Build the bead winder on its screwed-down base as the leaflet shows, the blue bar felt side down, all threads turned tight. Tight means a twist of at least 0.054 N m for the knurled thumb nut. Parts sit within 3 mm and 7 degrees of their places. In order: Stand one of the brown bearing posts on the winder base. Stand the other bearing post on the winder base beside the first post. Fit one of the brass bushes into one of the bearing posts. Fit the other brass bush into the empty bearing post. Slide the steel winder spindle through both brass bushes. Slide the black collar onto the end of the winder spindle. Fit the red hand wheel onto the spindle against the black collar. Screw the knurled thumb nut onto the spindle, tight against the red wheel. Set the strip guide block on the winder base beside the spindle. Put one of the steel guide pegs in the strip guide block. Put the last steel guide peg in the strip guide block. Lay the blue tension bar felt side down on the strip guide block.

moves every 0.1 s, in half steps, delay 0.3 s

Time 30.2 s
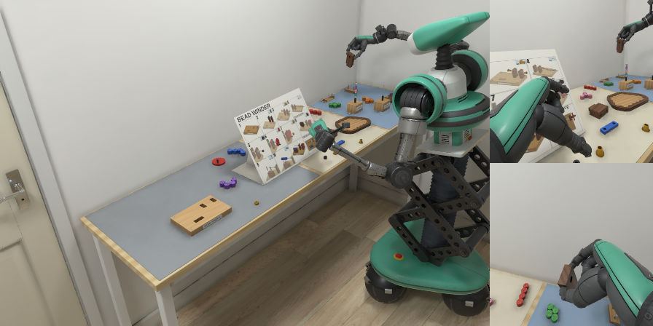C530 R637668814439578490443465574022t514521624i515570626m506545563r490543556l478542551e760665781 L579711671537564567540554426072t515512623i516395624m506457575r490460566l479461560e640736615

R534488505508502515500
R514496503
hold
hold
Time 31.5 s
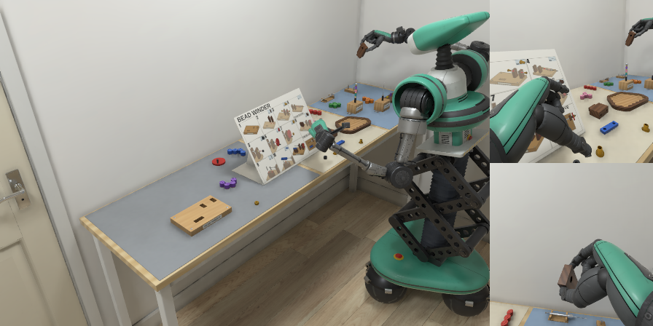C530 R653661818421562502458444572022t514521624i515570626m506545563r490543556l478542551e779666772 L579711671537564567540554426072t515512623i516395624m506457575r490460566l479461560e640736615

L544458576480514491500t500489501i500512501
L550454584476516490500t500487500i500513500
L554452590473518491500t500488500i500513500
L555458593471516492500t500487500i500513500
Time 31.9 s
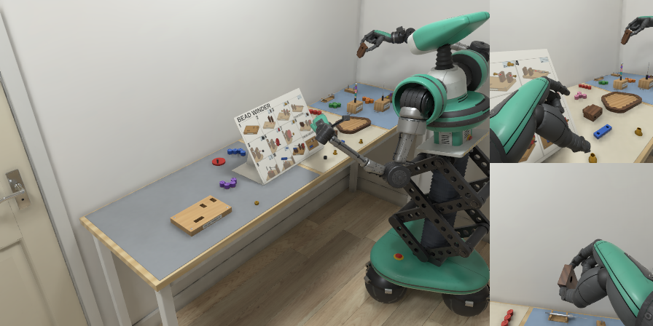C530 R653661818421562502458444572022t515520624i515570626m506545563r490543556l478542551e779666772 L583707678542567561538548421060t515505624i515403625m506457575r490460566l479461560e638735615

L553468594470514496500t500493500i500506500
L551478593468512502500t501478498i502521498m500500497r500500498l500499498
L546490587465508509500t500497500i500502500m500500499r501500500l500499500e420452543
L541500579464506513500t500495500i500506500r501500500
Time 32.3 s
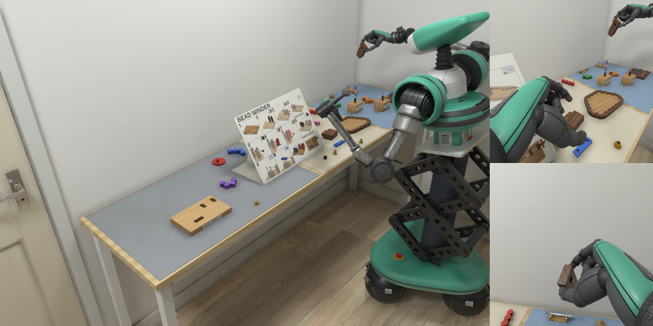C530 R653661818421562502458444572022t515520625i515570626m506545563r490543556l478542551e779666772 L595699696553574541530528409037t515490624i515419625m506457575r490460566l479461560e624730616

L533508572465504516500t499507501i499491501m500500502r500500501
L524512567468502519500
L514518560469500523500
L505520554470498526500
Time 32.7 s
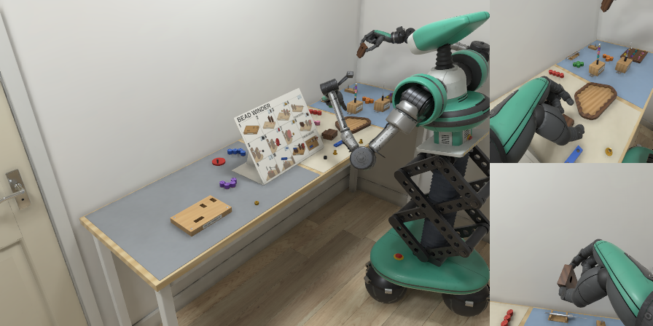C530 R653661818421562502458444572022t515520625i515570626m506545563r490543556l478542551e779666772 L604698712550585517523506403025t515482624i515426625m506457573r491460566l479460560e607720624

L495522547474496527500
L487526540475494530500e475460542
L478528533477492530500e475456530
L471530528478492533500e480462527
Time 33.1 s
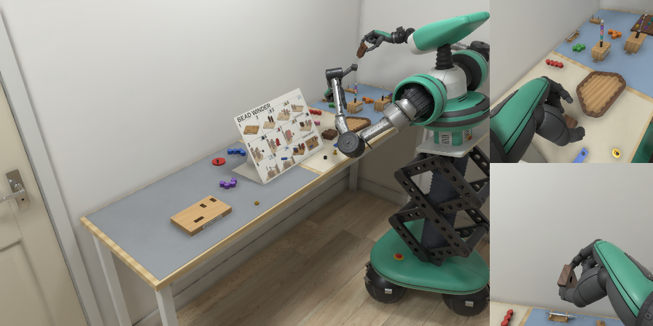C530 R653661818421562502458444572022t515520625i515570626m506545563r490543556l478542551e779666772 L605702724536593497524488404031t515485625i515421626m506457575r490460566l479460560e597711637

L468530525480492533500
L464528526482492534500
L458526526482492534500
L452526524484492535500
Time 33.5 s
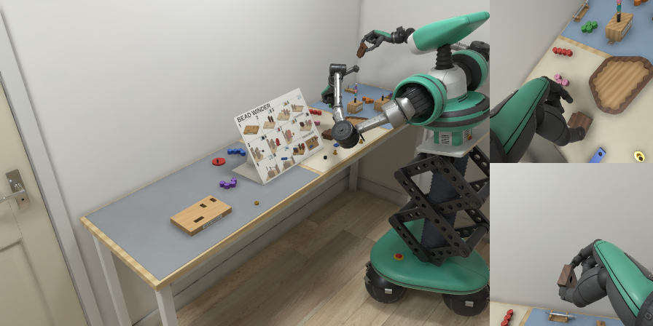C530 R653661818421562502458444572022t515520625i515570626m506545563r490543556l478542551e779666772 L600709730516597482532478408031t515485625i515421626m506457575r490460566l479460560e593702645

L446526522486492535500
L440524520488492536500
L436522521488492536500
L430522521490492537500
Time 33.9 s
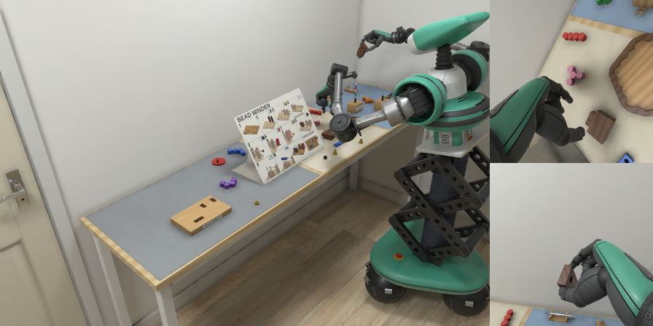C530 R654661818421562502458444572022t515520625i515570626m506545563r490543556l478542551e779666772 L590714735494595470543475413031t515485625i515421626m506457575r490460566l479460560e592698652

L426522519492492537500
L424520519492492537500
L423522516492492537500
L420520517494492538500
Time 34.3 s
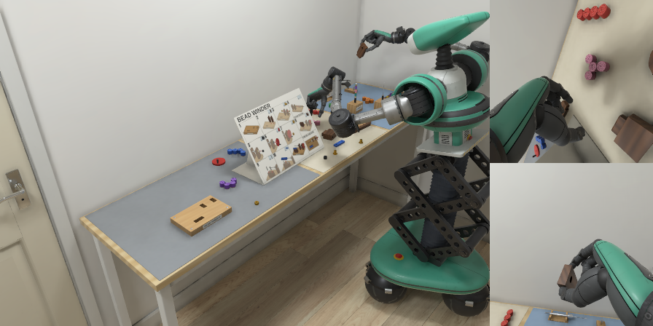C530 R654661818421562502458444572022t515520625i515570626m506545563r490543556l478542551e779666772 L575719739473588461554480419031t515485625i515421626m506457575r490460566l479460560e592695657

L422522518494494538500
Rt500514497 L425520517492494535500
L440516514494494530500
L459512509497496520500
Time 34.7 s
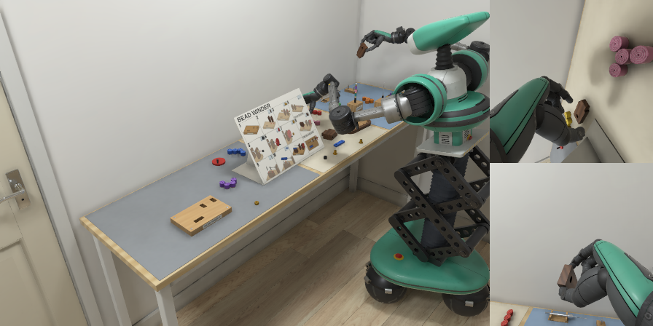C530 R653661818421562502458444572022t515520625i515570626m506545563r490543556l478542551e779666772 L558723742454576453563491423031t515485625i515421626m506457575r490460566l479460560e593694662

L480506504499500510500
hold
L500500500
hold
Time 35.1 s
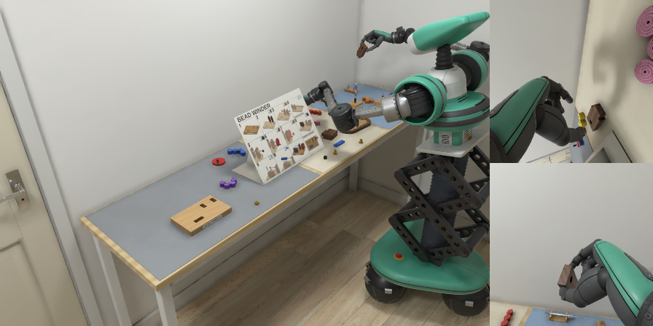C530 R653661818421562502458445572022t515520624i515570626m506545563r490543556l478542551e779666772 L547726745444564448567499426031t515485625i515421626m506457575r490460566l479460560e595693667

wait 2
R501502498
R501504496
R501506496
R499508496
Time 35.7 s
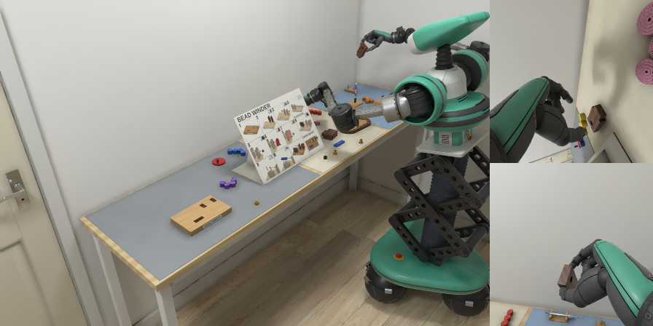C530 R653661818421562502458444572022t514520624i515570626m506545563r490543556l478542551e779666772 L546726745443564448567499426031t515485625i515421626m506457575r490460566l479460560e596693667

R499510496e499510497
R502512494498500499500e501512496
R502516494e503512497
R504512495e504508495
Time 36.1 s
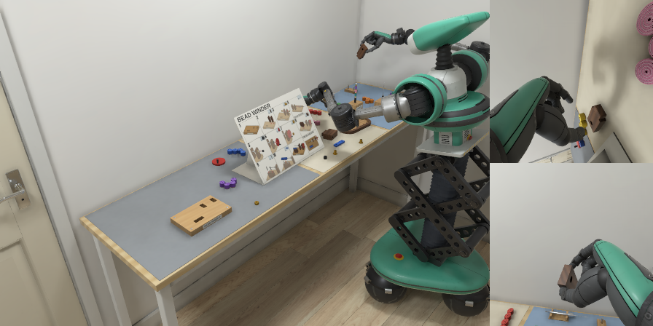C530 R653663818421562502458444572022t514520624i515570626m506545563r490543556l478542551e779666772 L547726745443564448567499426031t515485625i515421626m506457575r490460566l479460560e596693667

R504516493e504512495
R506516494e506508494
R506516496e506510494
R506514496501500498500e508508494
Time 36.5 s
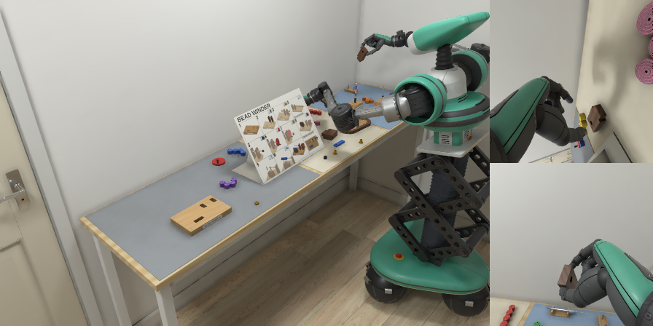C530 R654666816422562501458445572022t514520624i515570626m506545563r490543556l478542551e780669771 L547726745443564448567499426031t515485625i515421626m506457575r490460566l479460560e596693667

R506516496e504508495
R508512496e504506495
R508512496501500498500e508502494
R508512496e508504494
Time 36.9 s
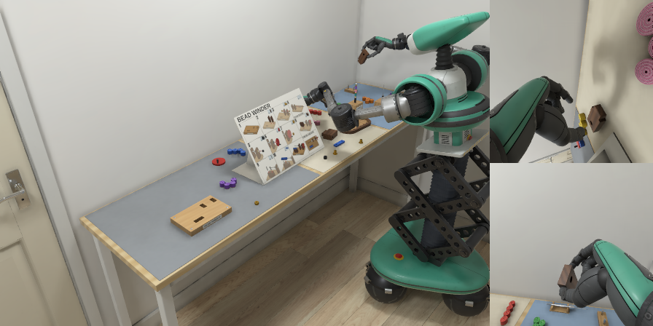C530 R655669815422563501457445572022t514520624i515570626m506545563r490543556l478542551e781671770 L547726745443564448567499426031t515485625i515421626m506457575r490460566l479460560e596693667

R505508497e508504494
R505508497501500498500e506502496
R505506497e503502497
R503506497e501502498
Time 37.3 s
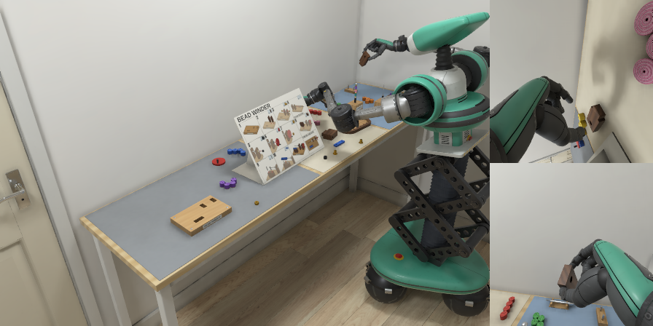C530 R656672815423563502457446572022t514520624i515570626m506545563r490543556l478542551e783672769 L547727745443564448567499426031t515485625i515421626m506457575r490460566l479460560e595694667

hold
hold
hold
hold
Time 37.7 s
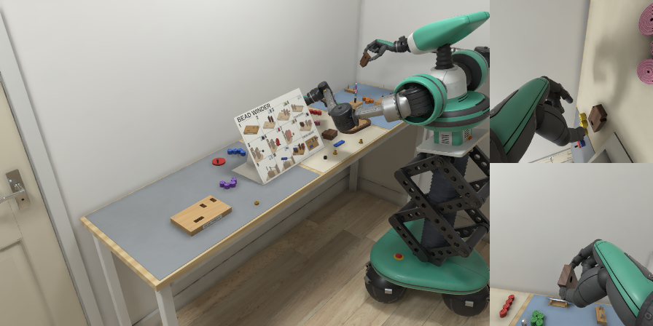C530 R657673814423564502456446572022t514520624i515570626m506545563r490543556l478542551e783672768 L546726745443564448567500426031t515485625i515421626m506457575r490460566l479460560e596693667

hold
R502520501
R502540501
R500556500
R500560500t502514497
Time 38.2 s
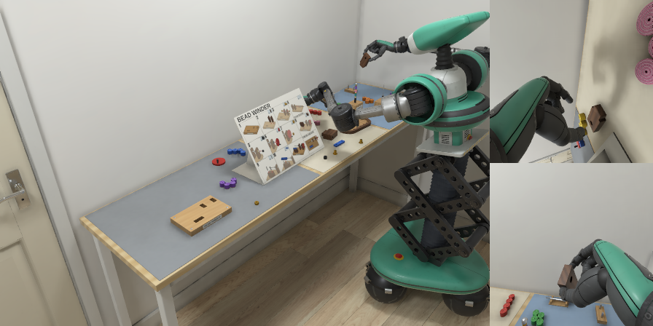C530 R657673814423564502456446572022t514520624i515570626m506545563r490543556l478542551e783672768 L547726745443564448567499426031t515485625i515421626m506457575r490460566l479460560e596693667

R500550500
R500534500500502500500
R501516498
hold
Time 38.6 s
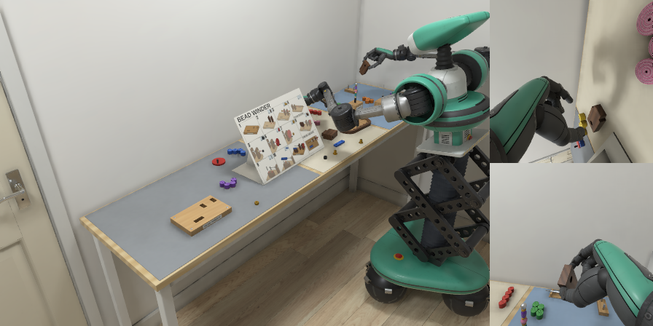C530 R657685814423564502456446572022t515520624i515570626m506545563r490543556l478542551e784672767 L546726745443564448567499426031t515485625i515421626m506457575r490460566l479460560e596693667

hold
hold
hold
hold
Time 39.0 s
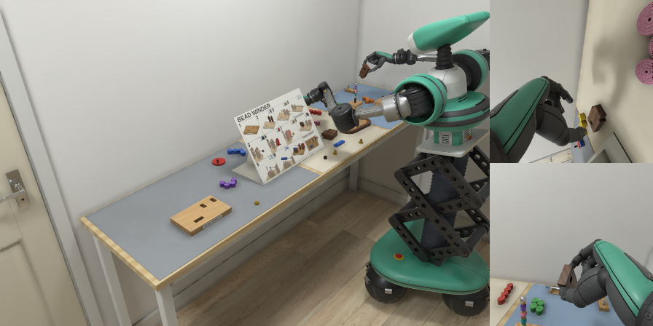C530 R657689814423564502457446572022t515520624i515570626m506545563r490543556l478542551e784675767 L546726745443564448567499426031t515485625i515421626m506457575r490460566l479460560e596693667

L489522490500498500500
L476546477501498498500
L468562470
L470558471503498499500
L478548478
L486530485
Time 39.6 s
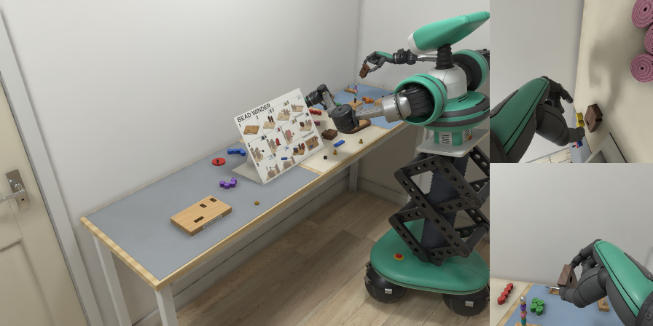C530 R657688814423564502457446572022t515520624i515570626m506545563r490543556l478542551e784675767 L544731743444564448568499426031t515485625i515421626m506457575r490460566l479460560e596695666

L494514492
L497504497
hold
hold
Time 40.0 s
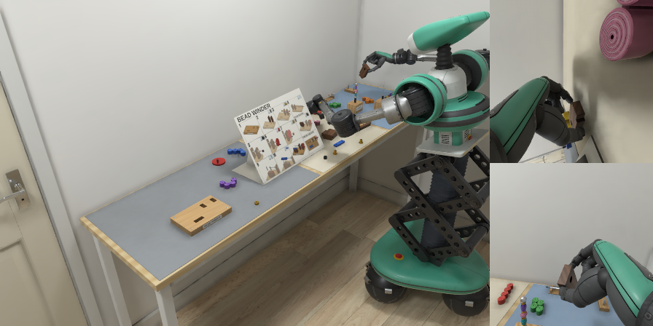C530 R657688814423564502457446572022t515520624i515570626m506545563r490543556l478542551e784675767 L539741738445565448568499427031t515485625i515421626m506457575r490460566l479460560e596698662

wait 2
Lt500493500i500505500
hold
Li500505500
Lt500495500i500506500
Lt500495500i500506500
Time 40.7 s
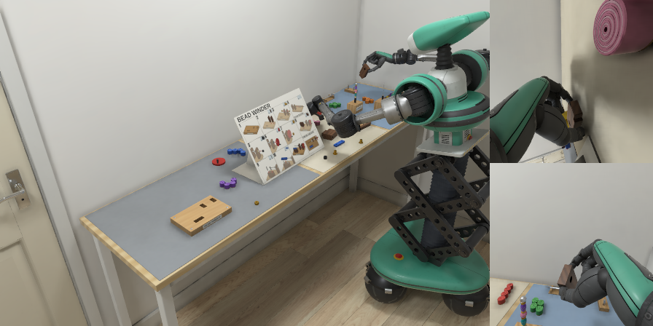C530 R657688814423564502457446572022t515520624i515570626m506545563r490543556l478542551e784675767 L539741738445565448568500427030t515484625i515422626m506457575r490460566l479460560e596698662

Lt500498499i500503499
Lt501493498i501507498m500500498r500500498l500500498
Lt501488497i501512497m500500497r500500497
Lt501486497i501513498m500500497l501500497
Lm500500497r500500497
Lm500500497r500500497l501499498
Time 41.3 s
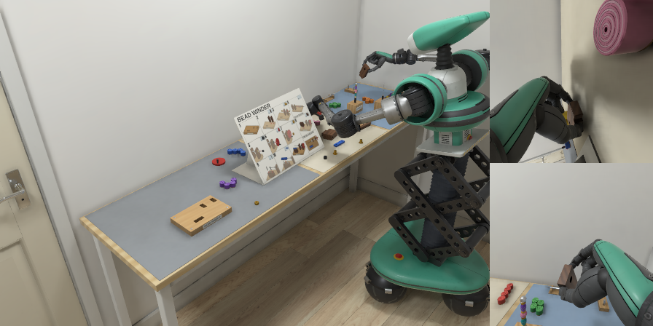C530 R657688814423564502457446572022t515520624i515570626m506545563r490543556l478542551e784675767 L539741738445565448568500427021t515478624i515427625m506457574r490460565l478460559e596698662

Lm500500497l501500498
Lm500500497r500500497l500500498
R493490489496498499500 L500490500
R483476469491496497500 L500476500m500500497r500499497l500500498
R472462446485492493500t500514497 L500458500
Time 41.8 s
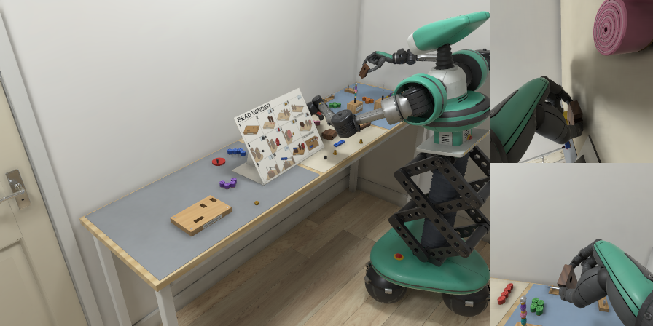C530 R657688814423564502457446572022t515520624i515570626m506545563r490543556l478542551e784675767 L539741738445565448568500427020t515477624i515427625m506457569r490460561l479460556e596698662

R465456429482490492500 L501444498i502513497m500500497r500499498l500499498
R459454421478488490500 L501444498
R458458418477488488500 L500456500
R455466415477488488500 L500472500m500499498r499499499l500499498
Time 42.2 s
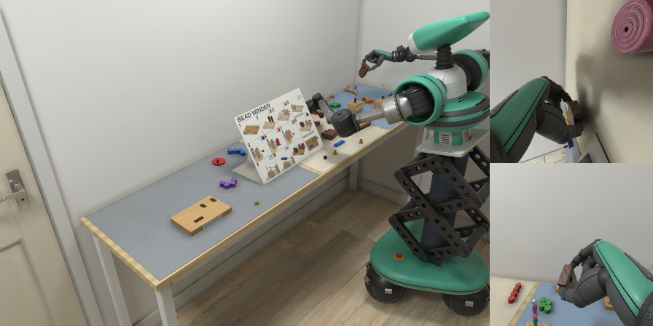C530 R654684809425566496454451574022t515520624i515570626m506545563r490543556l478542551e782676769 L539737738445565448568500427020t515477624i515427625m506456566r490459558l479460554e595697662

R453474414476488490500 L500488500
R454480413476488490500
R454488413474488489500 Lm500499500r500499499
R455496415474488489500
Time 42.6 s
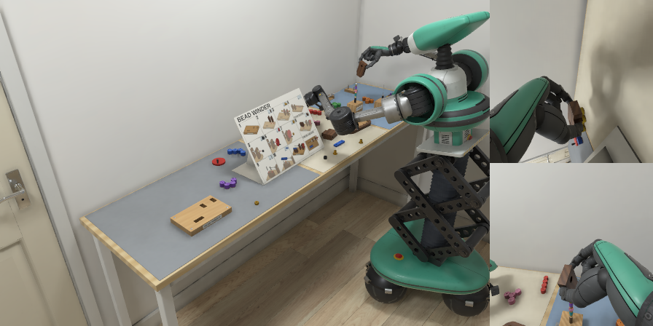C530 R645676791431569479444468576022t514520624i515570626m506545563r490543556l478542551e770686774 L539728738444565448568500427021t515478624i515428625m506456564r490459557l478459552e593694661

R454506417476488490500
R459510427480490491500e430520506
R470510444484492492500
R484506467489494496500
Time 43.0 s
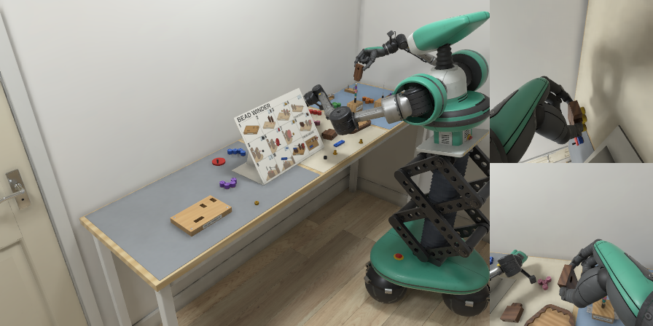C530 R636674772439569461436486576022t514520624i515570626m506545563r490543556l478542551e753691779 L539728738445565448568500427021t515478624i515428625m506455563r490458556l478458551e593694661

R494500485
hold
hold
R500500500
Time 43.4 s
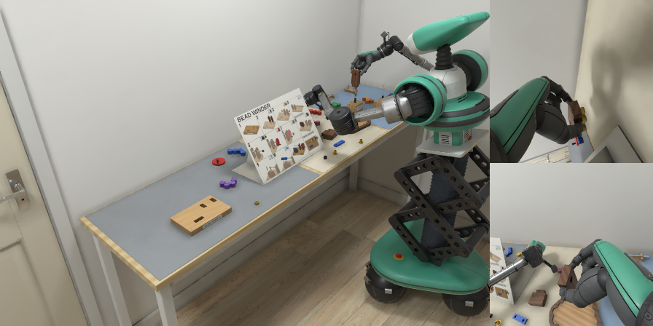C530 R629676760445567449431499572022t514520624i515570626m506545563r490543556l478542551e742694780 L539728738445565448568500427021t515478624i515428625m506455563r490457556l478458551e593694661

R503500497 L500480500
R510500489 L500446500e490476499
R519498481 L500412500e487462502
R528498474 L502394501e488456504
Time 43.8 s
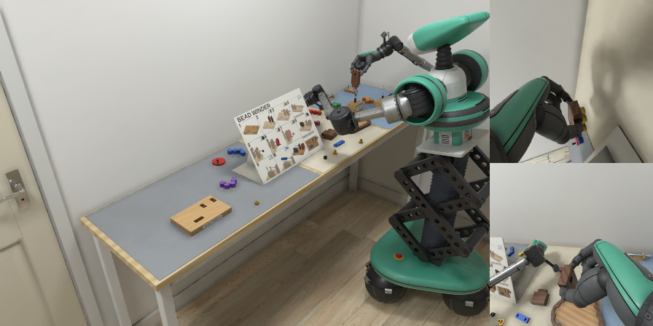C530 R629676759445566449431499572022t514520624i515570626m506545563r490543556l478542551e742694780 L539728738445565448568500427021t515478624i515428625m506455563r490457556l478458551e593694661

R532500468 L502384501
R533502465 L500382500
R532500468 L500384500
R529498472 L500384500
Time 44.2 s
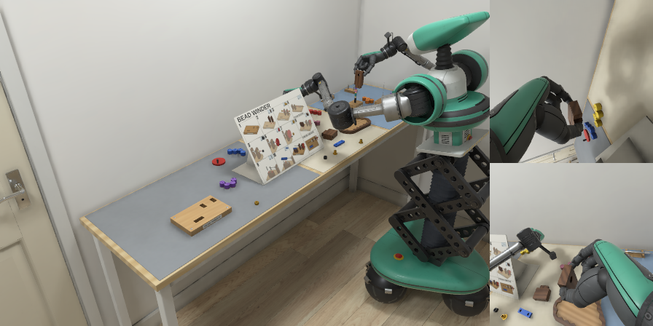C530 R633676755445566449431499572022t514520624i515570626m506545563r490543556l478542551e745694780 L539710738444565448568500427021t515478624i515428625m506455563r490457556l478458551e591688662

R523498476 L503398499
R517498482 L501424498
R510500489 L500454500
hold
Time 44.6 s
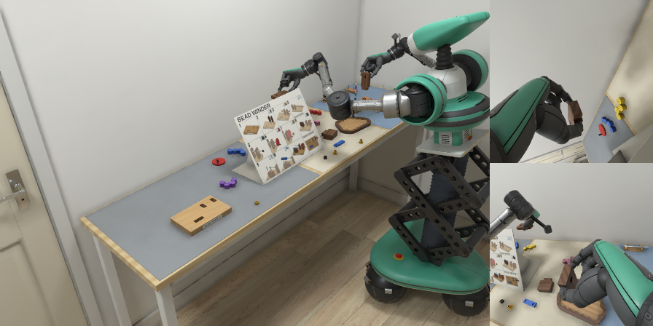C530 R639676749445566449431499572022t514520624i515570626m506545563r490543556l478542551e750693779 L539686738444565448568500426021t515478624i515428625m506455563r490457556l478458551e590678665

hold
hold
hold
L513474479506502494500
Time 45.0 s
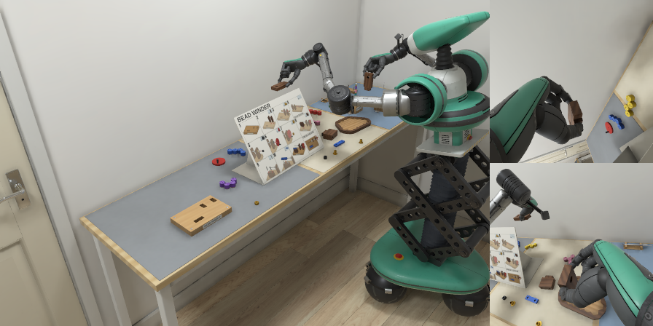C530 R641676747445566449431499572022t514520624i515570626m506545563r490543556l478542551e751693779 L539678738444565448568500426021t515478624i515428625m506455563r490457556l478458551e591673667

Rt502514498 L526448460515506488500e481486458
L536426444520510484500
L540420438523510482500
L543416436523512480500
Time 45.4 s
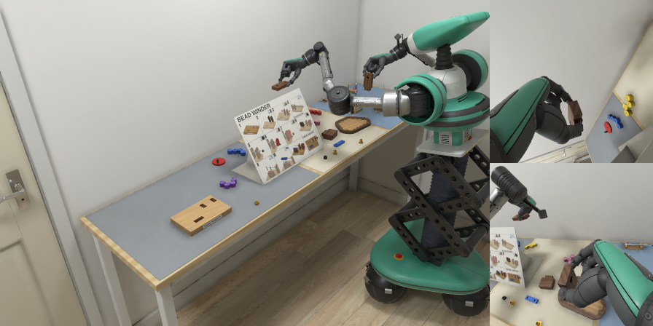C530 R641676747445566449431499572022t514520624i515570626m506545563r490543556l478542551e751693779 L541675736445568451567500426021t515478624i515428625m506455563r490457556l478458551e590673666

L543418434523512480500
L542424432524512479500
L543432430527512477500e489484444
L540446431529512478500e490480429
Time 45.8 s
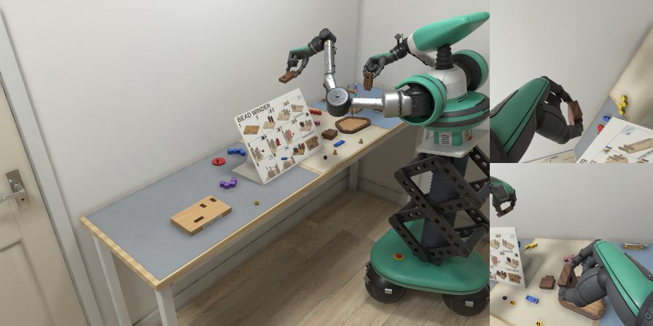C530 R641676747445566449431499572022t515520625i515570626m506545563r490543556l478542551e751693779 L549659724451581467561505421021t515478624i515428625m506455563r490457556l478458551e586670655

L538458431529514478500e493482415
L535476434527514475500e498490404
L534488438527514475500e504502406
L531500441529514476500
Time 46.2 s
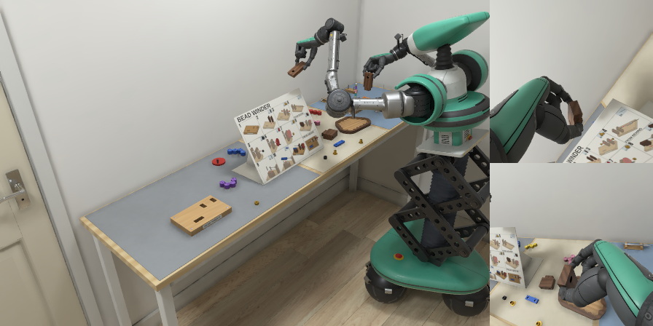C530 R641676747445566449431499572022t515520625i515570626m506545563r490543556l478542551e751693779 L558647711461591487555512417021t515478624i515428625m506455563r490457556l478458551e584667643

L528512442529514476500
L525520445527514477500e526538405
L524526449527514477500e536532400
L519528456522510480500e546516395
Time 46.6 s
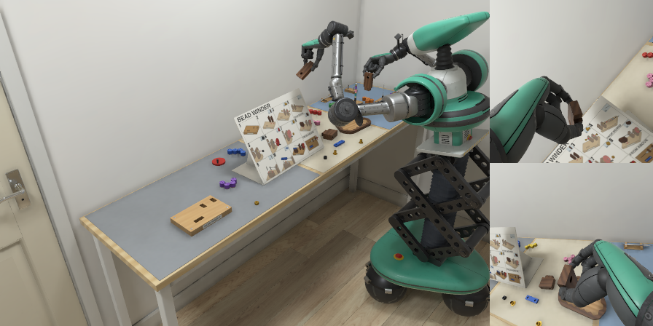C530 R641676747445566449431499572022t515520625i515570626m506545563r490543556l478542551e751693779 L565646699475596509548521415021t515478624i515428625m506455563r490457556l478458551e584668624

L517526470515508486500e545504412
L516520478514508490500e527526456
R500502500501502498500 L513526481512508489500e511564498
L510536476515508486500
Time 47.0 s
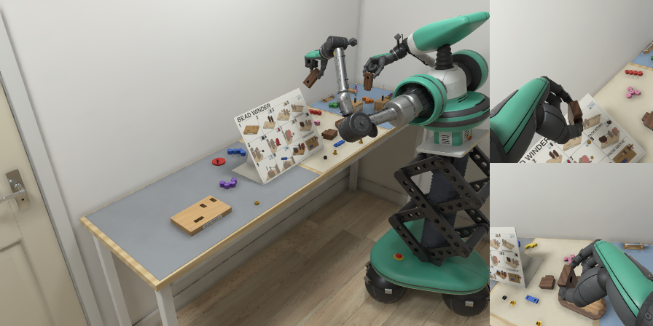C530 R641676747446566449431499572022t515520625i515570626m506545563r490543556l478542551e751693779 L570651690490596527545528415021t515478624i515428625m506455563r490457556l478458551e591674603

L513552467520510484500
L517578457524514479500
L515594456527514477500
R502498501 L512602464524514479500
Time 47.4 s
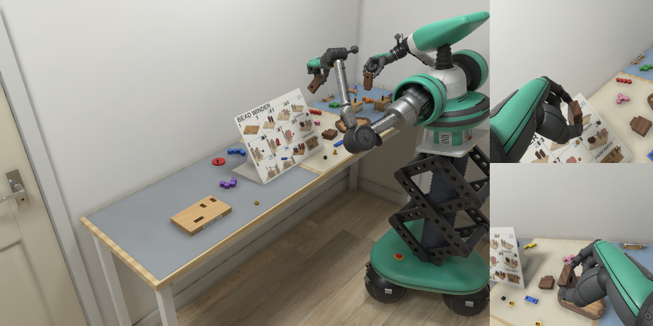C530 R641676747446567449431499573022t515520625i515570626m506545563r490543556l478542551e751692779 L573657686499593538542535416021t515478624i515428625m506455563r490457556l478458551e595686600

L510608472521512482500
L508610475520512484500
L508610477520512484500
L507608479518512483500
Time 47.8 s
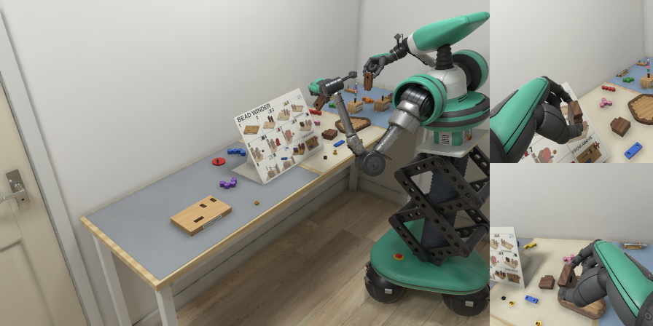C530 R641676747446567449431499573022t515520625i515570626m506545563r490543556l478542551e751693779 L576676678516583554541544420021t515478624i515428625m506455563r490457556l478458551e609716608

L505606480518510485500e580542525
L504594482515510486500e564530524
L504572487512508489500
L503544492506504494500
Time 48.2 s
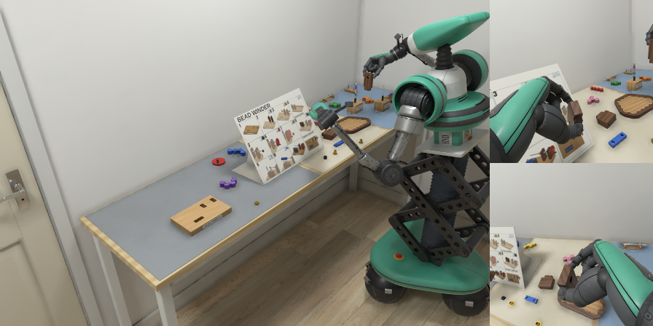C530 R641676747446567449431499573022t515520625i515570626m506545563r490543556l478542551e751692779 L578698674530572563540551424021t515478624i515428625m506455563r490457556l478458551e629732614

L501520496
L501504498500500500500
L500498500
hold
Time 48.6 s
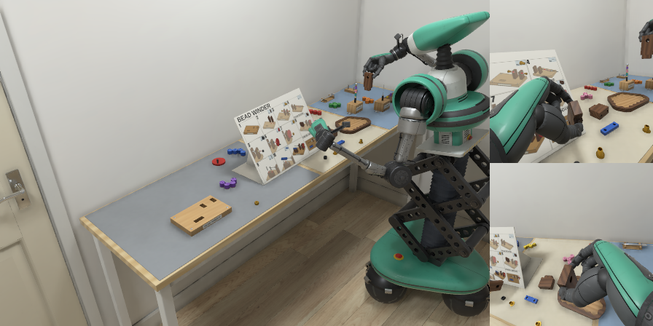C530 R641676747446567449431499573022t515520625i515570626m506545563r490543556l478542551e751692779 L579711671537564567541554426021t515478624i515428625m506455563r490457556l478458551e640736617

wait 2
B500502500
B499505500
B499510500
B498514500
